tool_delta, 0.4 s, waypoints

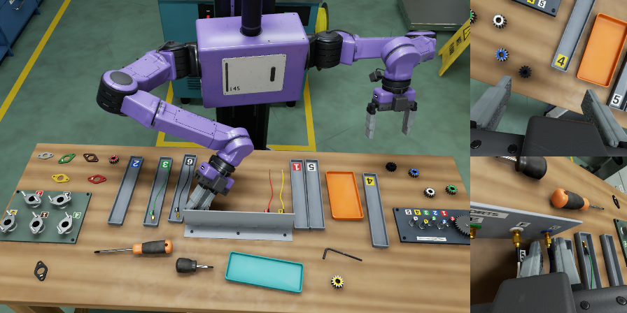R -112 911 553, -55 55 -62, -72 -69 2, 20. L 419 796 729, 4 93 -37, -99 0 -12, 94. Base. Camera 950, 0 78 63, 100 0 0

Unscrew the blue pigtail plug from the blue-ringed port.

R490500492500500500500 L500500500 B500500500
